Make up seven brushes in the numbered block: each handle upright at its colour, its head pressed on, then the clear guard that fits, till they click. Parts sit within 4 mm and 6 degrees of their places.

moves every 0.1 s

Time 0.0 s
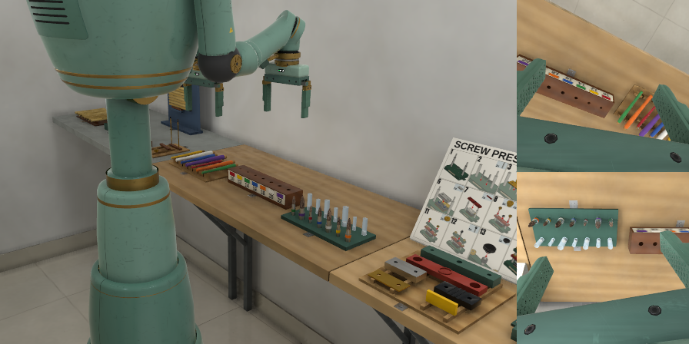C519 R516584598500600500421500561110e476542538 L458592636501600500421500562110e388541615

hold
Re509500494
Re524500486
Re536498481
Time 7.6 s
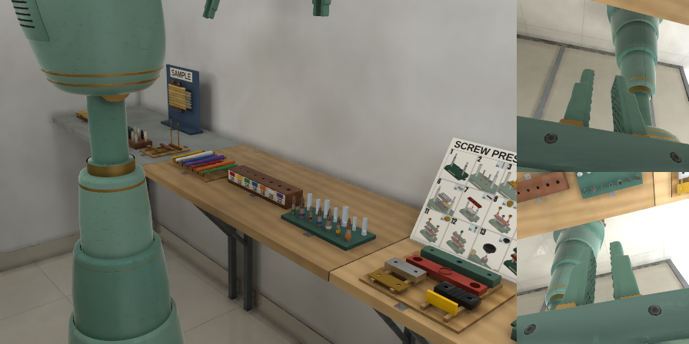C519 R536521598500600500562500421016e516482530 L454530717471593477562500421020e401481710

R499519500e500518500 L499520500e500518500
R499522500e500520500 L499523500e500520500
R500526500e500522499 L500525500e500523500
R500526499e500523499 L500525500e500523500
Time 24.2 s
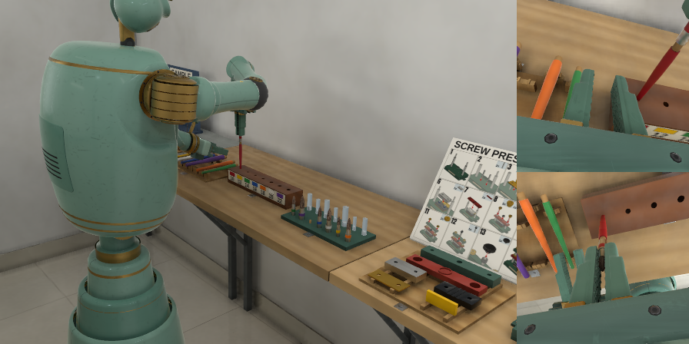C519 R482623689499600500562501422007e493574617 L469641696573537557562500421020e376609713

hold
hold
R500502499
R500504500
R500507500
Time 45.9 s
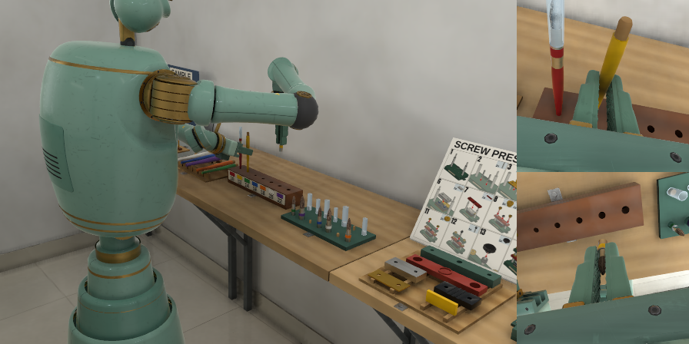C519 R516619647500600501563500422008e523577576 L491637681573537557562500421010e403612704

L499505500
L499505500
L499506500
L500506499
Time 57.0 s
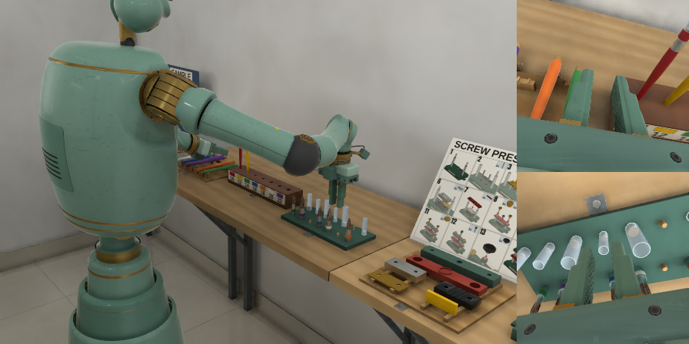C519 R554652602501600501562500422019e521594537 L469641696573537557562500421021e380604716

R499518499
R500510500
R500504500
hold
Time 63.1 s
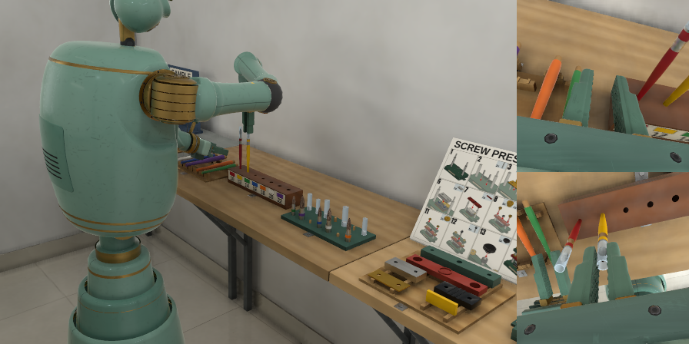C519 R489619680500600501562500422010e502574610 L469641696573537557562500421021e380604716

R500499499500500500509
hold
hold
R499498500
R499492500
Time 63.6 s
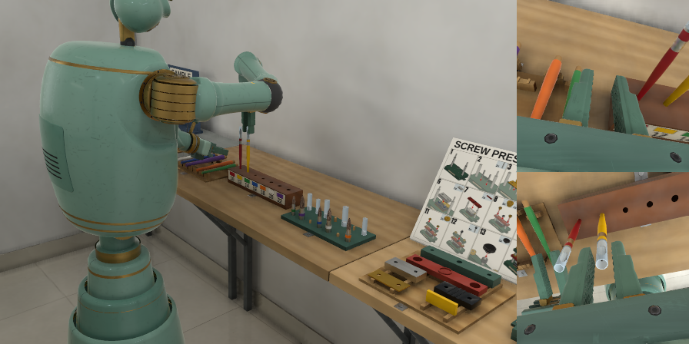C519 R489618680500600501562500422019e502574609 L469641696573537557562500421021e380604716

R499485499
R500479499
R501479498
R503484493
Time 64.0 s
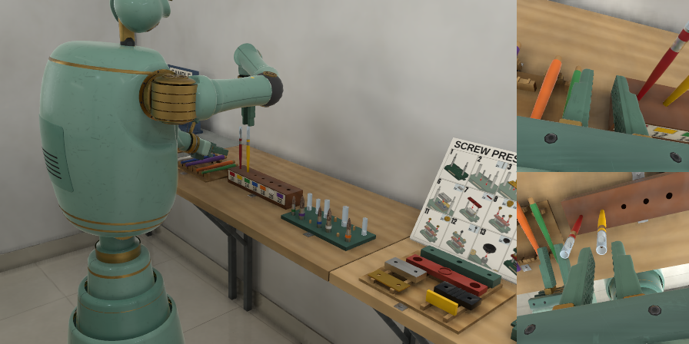C519 R489611680500600501562500422019e503569610 L469641696573537557562500421021e380604716

R508493484 L500500500499500501500
R515504470 L499500501497500505500
R522513459 L499501503493500510500
R525521451 L498502505487500517500
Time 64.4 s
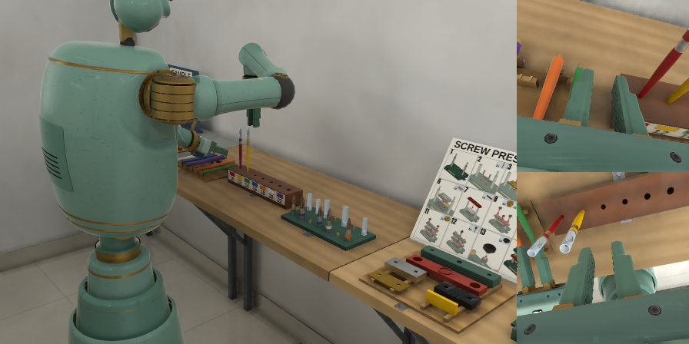C519 R495612669501600501562500422019e512570599 L469641697570545555562500421021e380602717

R526526448 L497502507482500522500
R527528448 L496502506480500525500
R527529448 L495502506480500526500e511469511
R527529447 L494502505479499527500
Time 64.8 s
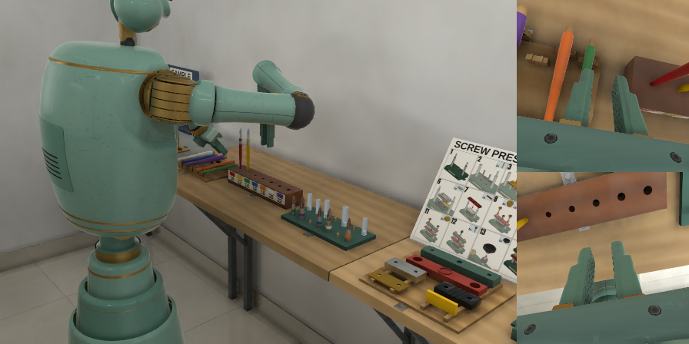C519 R506623648501600501562501422019e522579577 L467643699549578539562500421021e382591721

R527529447e508524445 L494504505479499527500
R527529448e503523445 L495508503478500527500
R526528449e499520446 L496512502478500526500
R525527451 L497513502479500526500
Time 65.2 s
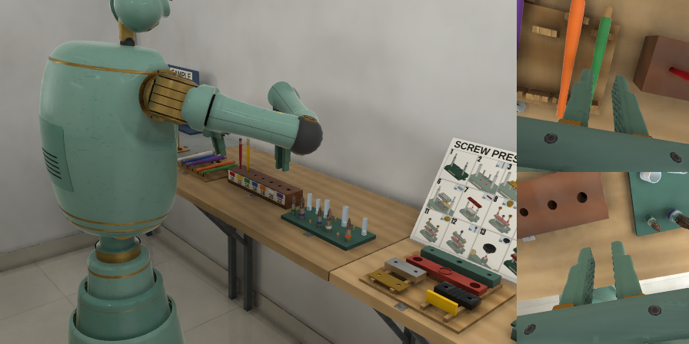C519 R518635626501600501562501422019e524588554 L465646701515598512562500421021e390584722

R521523457 L497513502479500526500
R515517469 L497512501480500525500
R510510481 L497510501482500522500
R504504492 L498507501487500516500
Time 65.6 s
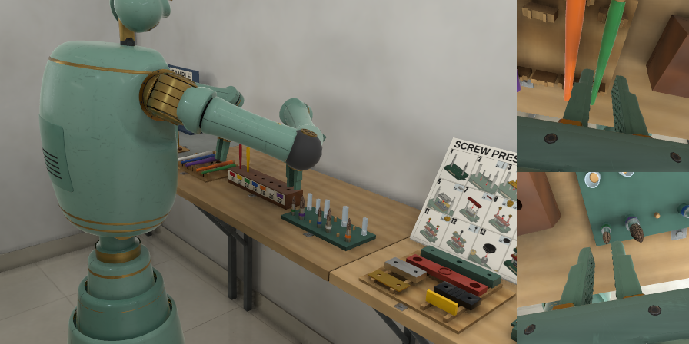C519 R525642613501600501562500422019e522592540 L464651702480597484562500421021e405584718

L499504500492499510500
hold
hold
hold
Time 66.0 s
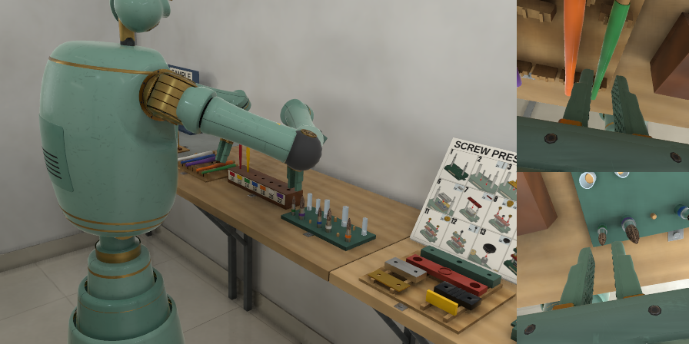C519 R525643612501600501562500422019e522592540 L464652702471593477562500422021e409585715

R500509500 L499505500
R500519500 L499512501
R499529499 L500518500
R499532499500500500500 L500520500
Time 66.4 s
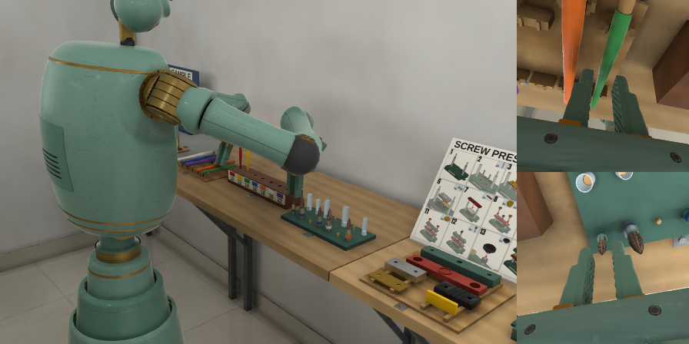C519 R525650612501600500562500422019e521595540 L464657703471593477562500422021e410587714

R499525500 L500515500
R499514500 L499509500
L499503500500500500500
hold
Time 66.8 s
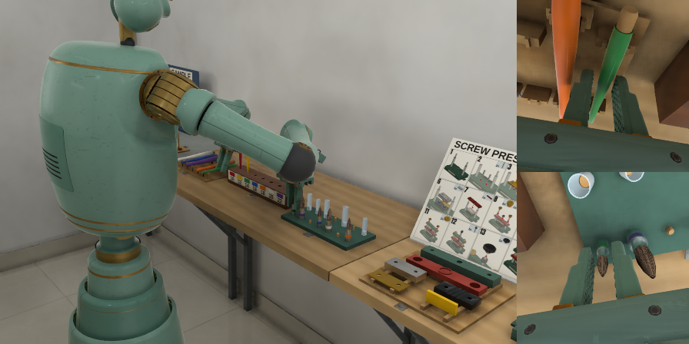C519 R525657612500600500562500422019e519599540 L464661703471593477562500422021e410590713

hold
hold
R500500500500500500481 L500500499500500500479
hold
hold
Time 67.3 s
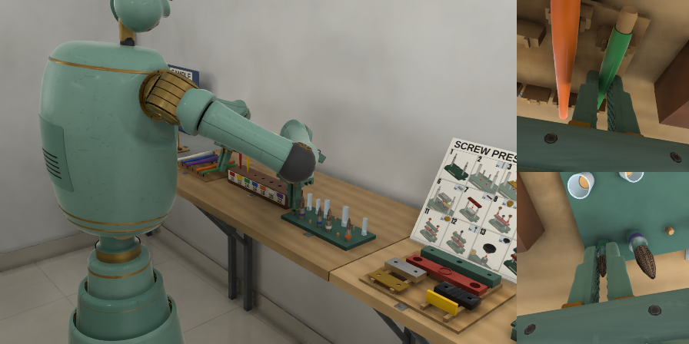C519 R525657612500600501562500422009e519599540 L464661702471593477562500422011e410590713

hold
R499497499 L499497500
R499493499 L499494500
R500488500 L500488500501500499500
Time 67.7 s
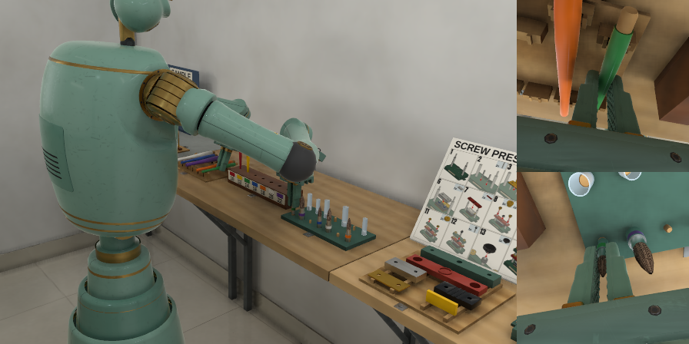C519 R525655612501600501562500422009e519598540 L464660702471593477562500422011e410590713

R500483501 L500481500
R499478505 L500477500505500495500
R499475511 L501476498510500488500
R498471520 L501476498515500481500
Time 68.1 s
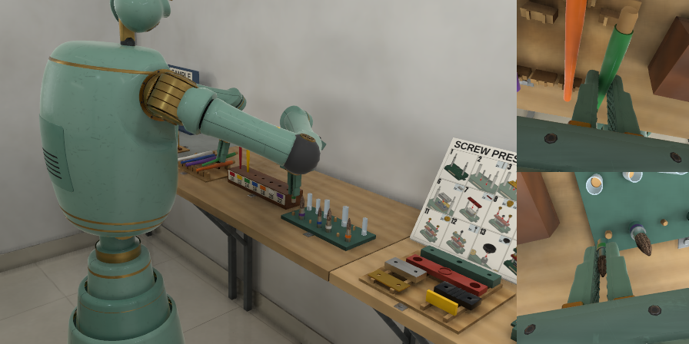C519 R525646615500600501562500422009e521595542 L465651702483598487562501422011e405585717

R497465527 L502475498519500476500
R496462532 L502474497521500474500
R497460534 L503474496521501473500
R497461533 L504476496521501473500
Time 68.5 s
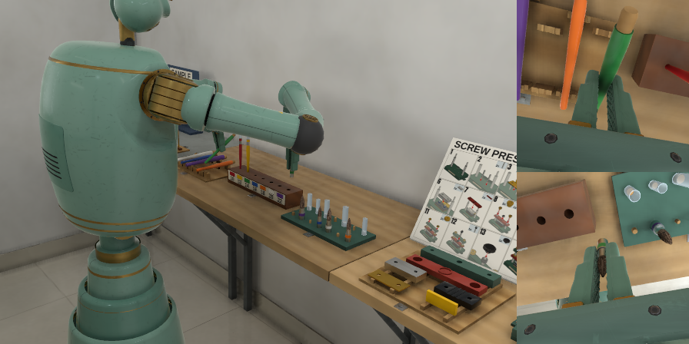C519 R523630629500600500562500422009e525587555 L466640701520596517562501422011e391581723

R497463531 L504480495521500473500
R497469526 L504484495522500473500
R498478518 L505488494522501473500
R499488510 L505490493522501473500
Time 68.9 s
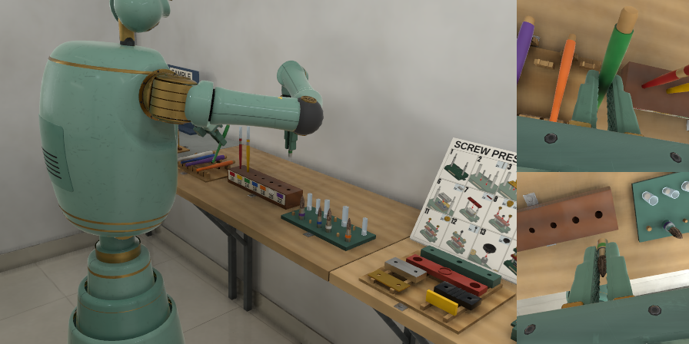C519 R522619638500600500562500422009e525578566 L467634699554573543562500421011e384586723

R500495504 L505490491522500473500
L510490485519500476500
L517493475515500481500
L527497463510500488500
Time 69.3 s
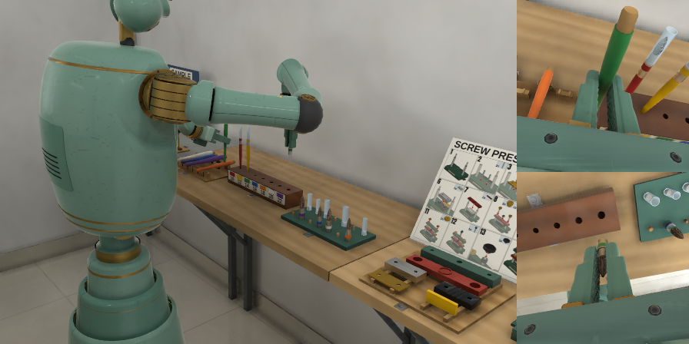C519 R522618639500600500562500422009e525577567 L473630691572541556562499421011e386599718

L537502452
L542503450502500499500e555529461
L540503455e550519463
L535503470
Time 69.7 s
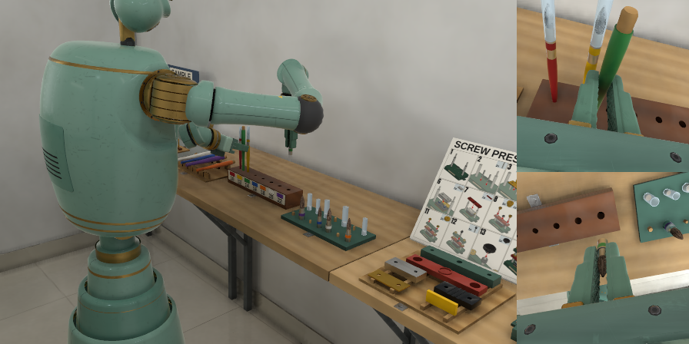C519 R523619639500600501562500422009e525577567 L489631672573537558562500422011e407611703

L528505490
L521504503
L513503507
L507502506
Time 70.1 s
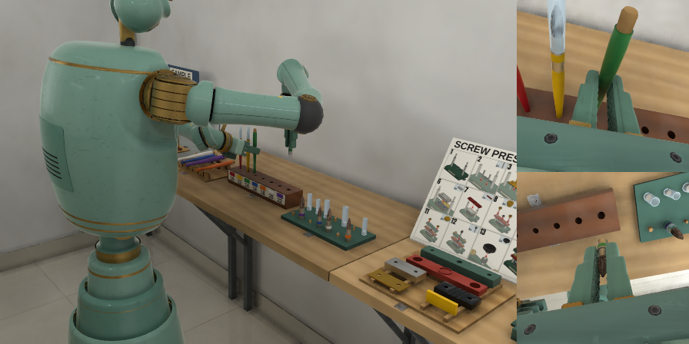C519 R522619639500600501562500422009e525577567 L497633672573537557562500421011e414610699

hold
hold
hold
hold
L499501500500500499500
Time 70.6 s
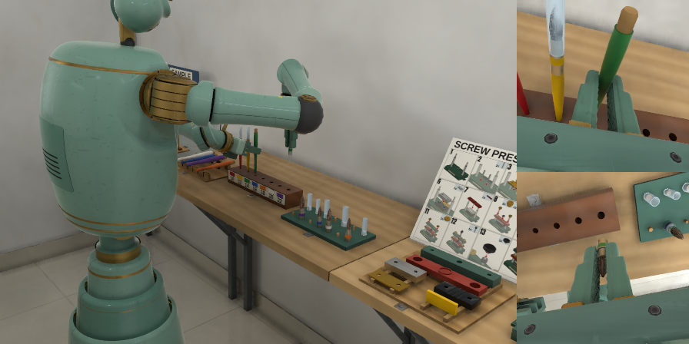C519 R523619639500600501562500422009e525577567 L498633673573537557562500421011e414609700

L499503500
L499505500
L500505500
L500505500
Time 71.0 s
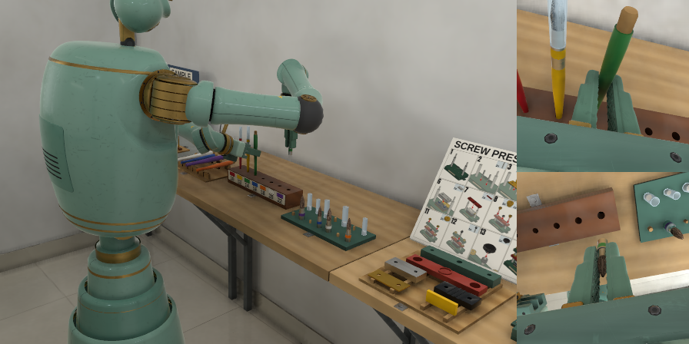C519 R523619639500600501562500422009e525577567 L498635673573537557562500421011e414609700

L499505499
L499506499
L500506500
L500505500
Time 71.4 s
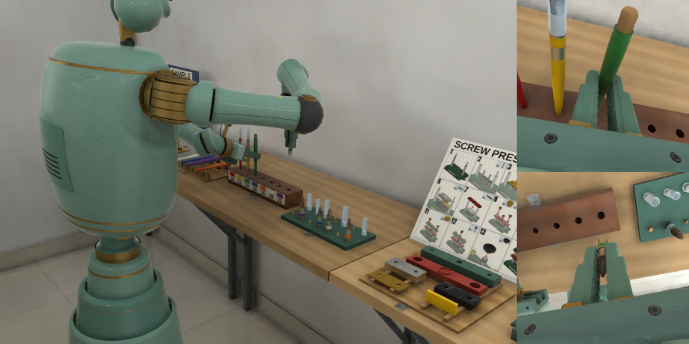C519 R523619639500600501562500422009e525577567 L498638673573537557562499421011e414610699

L499505500
L499505499
L499506500
L500506500
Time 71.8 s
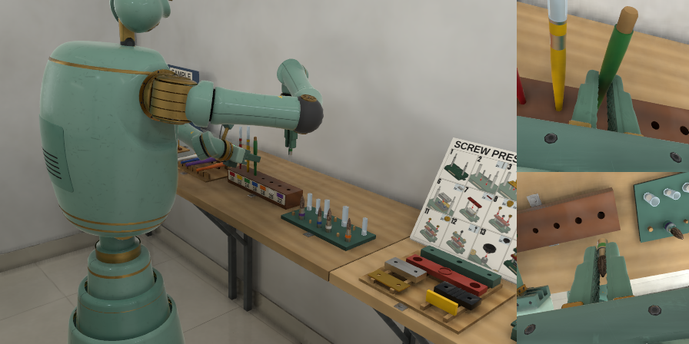C519 R523619639500600501562500422009e525577567 L498640673573537557562500421011e414611699

L500505500
L500505499
L499505499
L499506500
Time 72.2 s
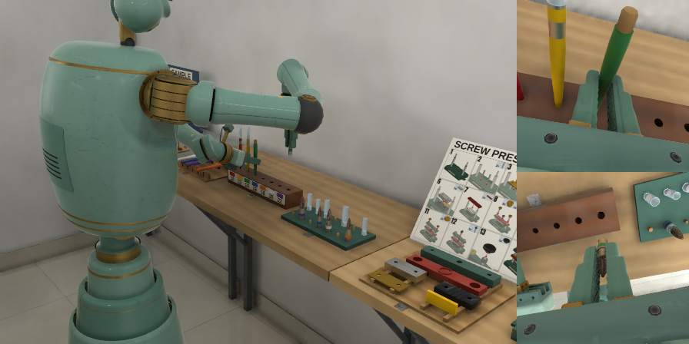C519 R523619639500600501562500422009e525577567 L498642673573537557562500421011e414611698

L499506500
L500506500
L500505499
hold
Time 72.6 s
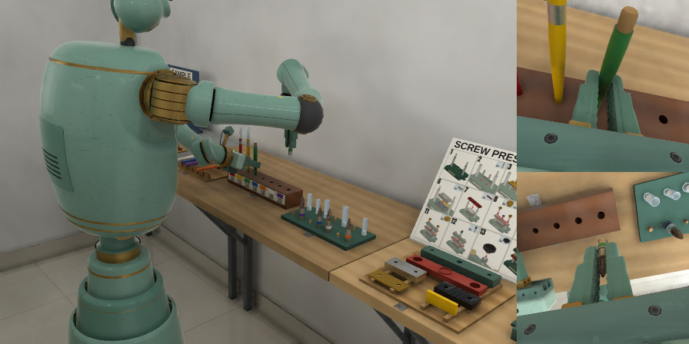C519 R523619639500600501562500422009e525577567 L498645673573536557562500421011e413612698

hold
L499500500500500500511
hold
hold
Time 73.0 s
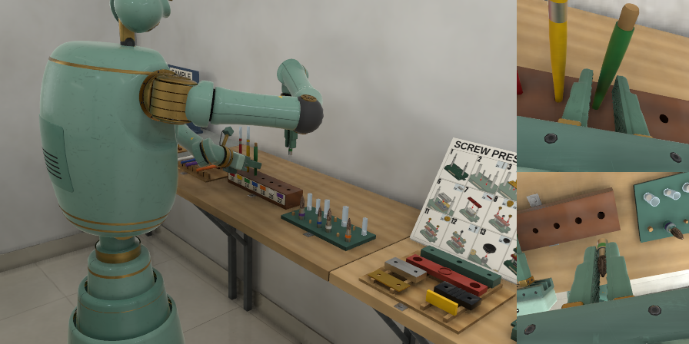C519 R523619639500600501562500422009e525577567 L498645673573536557562500421022e413612698

hold
R499499500
R495499506 L498499498
R489498513 L495498496
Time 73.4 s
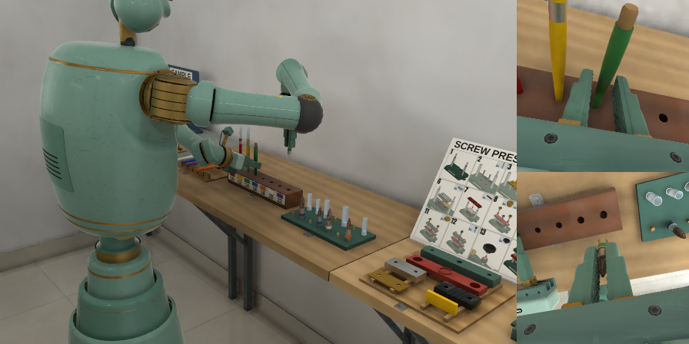C519 R521619640500600501562500422009e525577568 L497645672573536557562500421022e413612698

R479497524 L490497492e498502499
R470496535 L486496490
R465495542 L482496492500500501500
R464496544 L479496498
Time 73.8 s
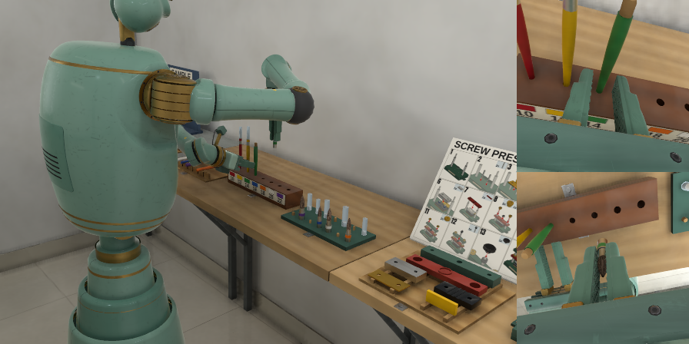C519 R509617655500600500562500422009e521575582 L491644669573537557562500421022e411614697

R465497543 L476496511
R466498541 L474497524
R473500532e479503531 L472497535
R482501521 L470497541e465476533
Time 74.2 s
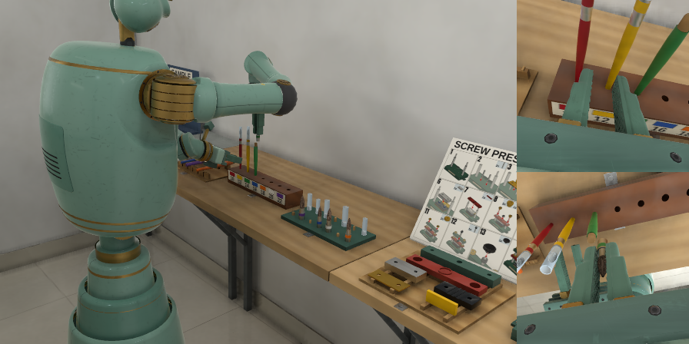C519 R497617670500600500563500422009e512573599 L480642680573537557562500421022e401612706

R492501510 L471497541e464472531
L473496538e465473525
L479497528e472480517
L486498519e482487510
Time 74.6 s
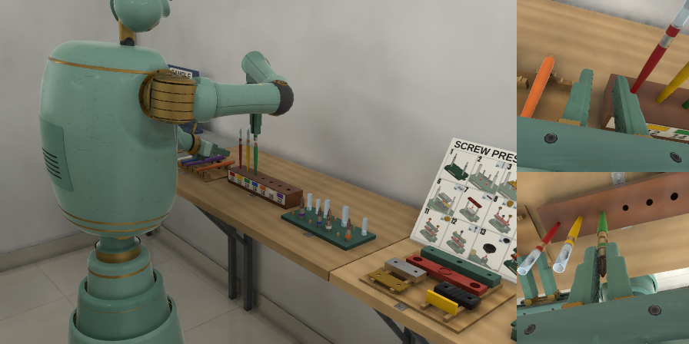C519 R496617672500600500562500422009e510574602 L470641694573537557562500421022e387601716

L494499509
L498500503
hold
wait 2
R500501500
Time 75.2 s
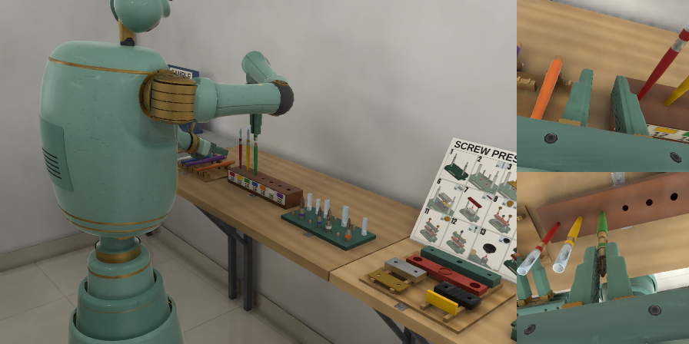C519 R496617672500600500562500422009e510574602 L469641696573537557562500421022e384599718

R500502501
R500504500
R500505500
R500505500
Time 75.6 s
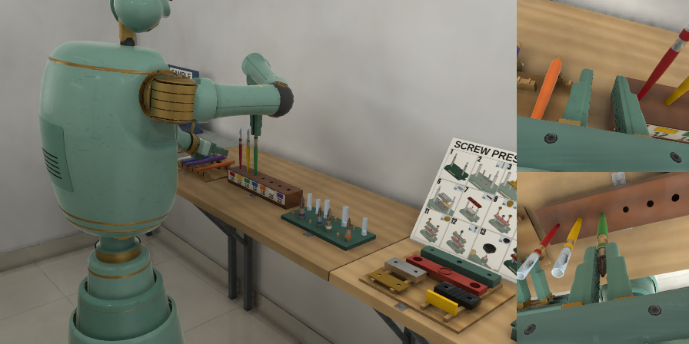C519 R496619672500600500562500422009e509575602 L469641696573537557562500421022e384600718

R499504500
hold
R499501499
R500500499
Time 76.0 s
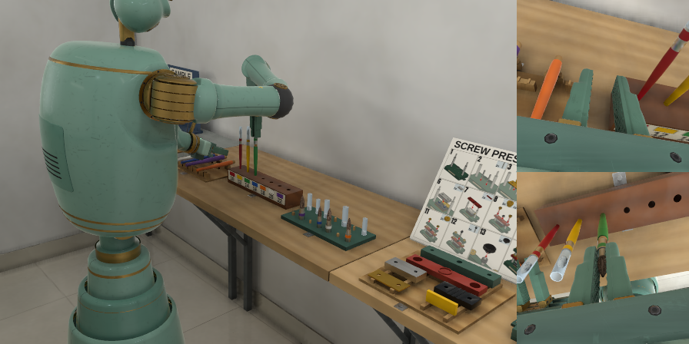C519 R496620672500600501562500422009e509576602 L469641696573537557562500421022e384600718

hold
R500500500
R500502500
R499505500
R499507499
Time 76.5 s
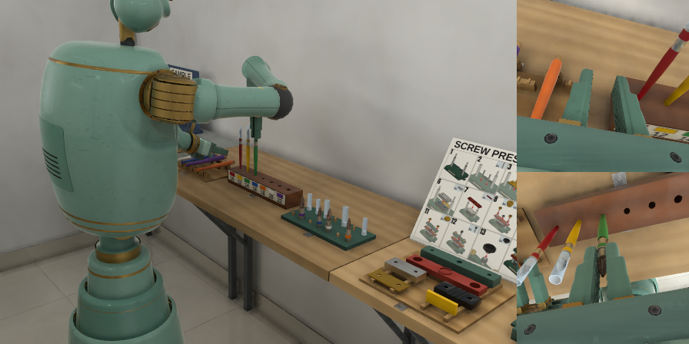C519 R496621672500600500562500422009e509577602 L469641696573537557562500421022e384600718

R500508499
R500508499
R500510500
hold
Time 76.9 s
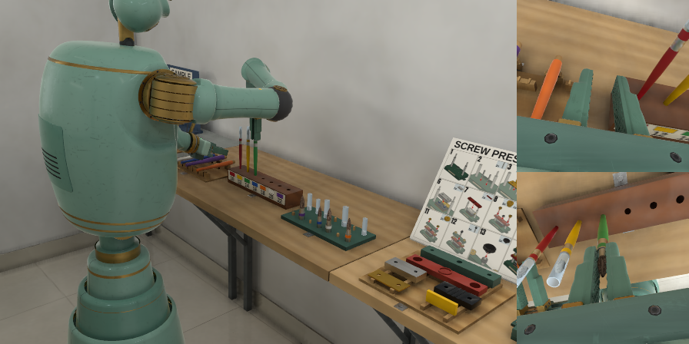C519 R496622672500600501563500422009e509578602 L469641696573537557562500421022e384599718

R501507499
R501502499
R500499499500500500500
R500498500
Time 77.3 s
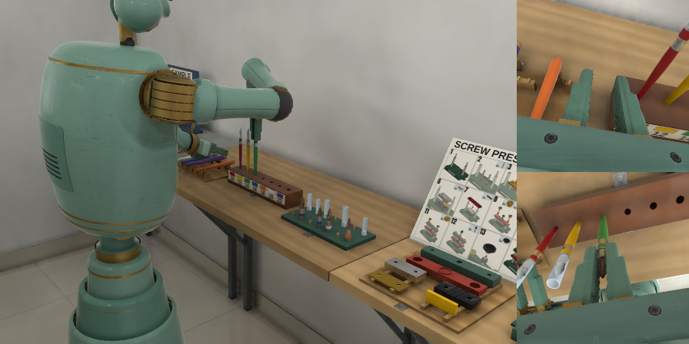C519 R496622672500600501563500422009e509578601 L469641696573537557562500421022e384600718

hold
hold
hold
R500500499500500500511
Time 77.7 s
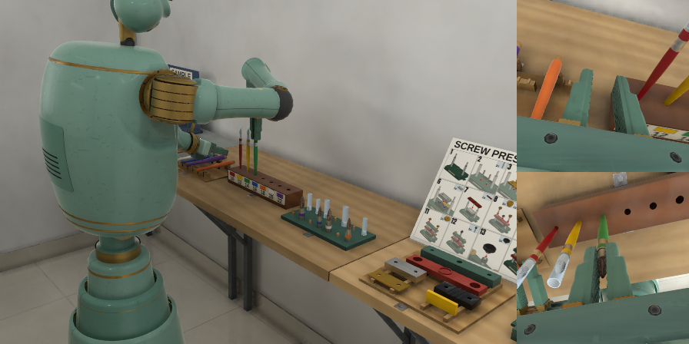C519 R496622672500600501563500422009e509578601 L469641696573537557562500421022e384600718

hold
hold
R500499500
R500497500
